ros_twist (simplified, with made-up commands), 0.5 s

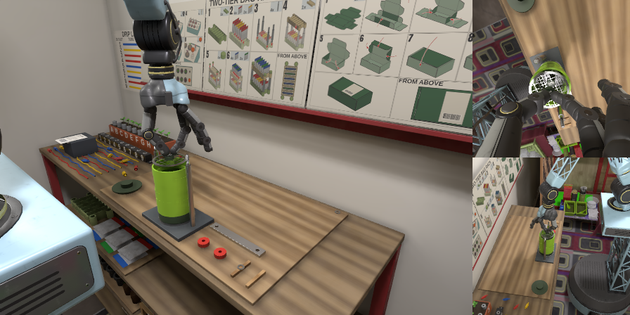R 511 214 1010, 0 0 -100, 90 -43 0, 0, tips 0 -14 176, 30 95 176, 0 9 179, -30 94 176. Base. Camera 81 -400 1275, 69 62 -38, 66 -75 -2

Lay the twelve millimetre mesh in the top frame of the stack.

twist: {linear: {x: 0.004, y: -0.002, z: -0.013}, angular: {x: 0.00, y: 0.00, z: 0.00}}
gripper: {position: 0.000}
thumb: {thumb_x: 0.000, thumb_y: 0.000, thumb_z: 0.000}
index: {index_x: 0.000, index_y: 0.000, index_z: 0.000}
middle: {middle_x: 0.000, middle_y: 0.000, middle_z: 0.000}
ring: {ring_x: 0.000, ring_y: 0.000, ring_z: 0.000}
cmd_vel: {linear: {x: 0.000, y: 0.000}, angular: {z: 0.000}}
